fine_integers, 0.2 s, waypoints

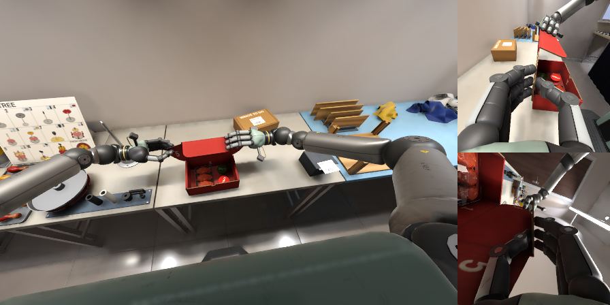R 540 -73 200, -2 100 0, -38 -1 92, 0, tips 0 -9 145, 23 7 147, 0 6 147, -23 5 145. L 564 170 169, 10 -98 -18, -100 -9 -2, 0, tips 0 9 144, 23 -5 145, 0 -6 146, -23 -6 146. Base. Head -9 52. Camera 130 -11 665, 61 -9 -79, -15 -99 0
54004,-7328,20034,-4256,20046,20236,0,0,-873,14468,2303,745,14717,0,615,14670,-2303,513,14544,56441,17028,16854,14119,-13055,11942,0,0,888,14363,2303,-523,14549,0,-578,14642,-2303,-644,14553,0,0,0,-1503,9013

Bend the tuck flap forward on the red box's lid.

54129,-7300,19747,-5416,19142,19353,0,0,1468,13105,2303,-893,14011,0,-727,14068,-2303,-188,14210,56420,17039,16859,14115,-13054,11921,58,0,-1348,13073,2303,523,13984,0,697,13991,-2303,396,14055,5,8,2,-1477,9016
